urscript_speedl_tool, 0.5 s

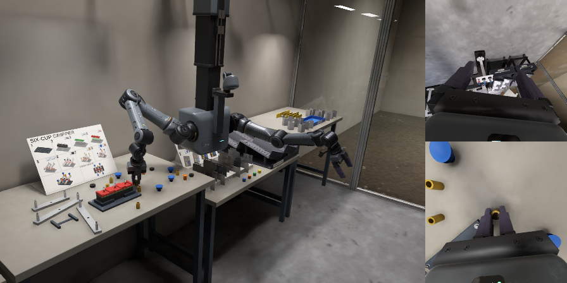R -375 776 1625, -12 96 27, 93 1 37, 18. L 772 680 1684, 56 83 -5, 60 -36 71, 94. Base. Camera 1658, 2 31 95, 100 -5 0

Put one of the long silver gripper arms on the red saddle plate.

speedl(in_tool([-0.003, 0.003, 0.011, 0.00, 0.01, 0.01]), a=5) # right
rq_move(159) # right
speedl(in_tool([0.000, 0.000, 0.000, 0.00, 0.00, 0.00]), a=5) # left
rq_move(0) # left
set_base([0.000, 0.000, 0.000])
